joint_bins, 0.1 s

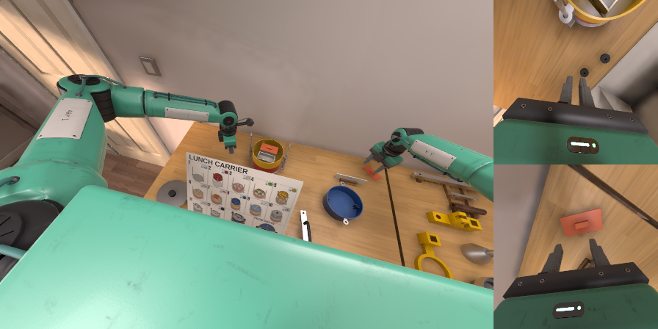R joints 73 45 -101 57 -87 64 -114, 685 -467 60, 0 1 -100, -80 -60 0, 52. L joints 82 41 -107 100 80 -70 -6, 565 204 132, -1 0 -100, -93 -37 0, 13. Torso joints 843. Base. Camera 125 16 740, 52 13 -84, 25 -97 0

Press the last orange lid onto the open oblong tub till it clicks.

127 127 129 122 130 128 119 120 128 128 128 128 128 128 128 30 128 128 128 128
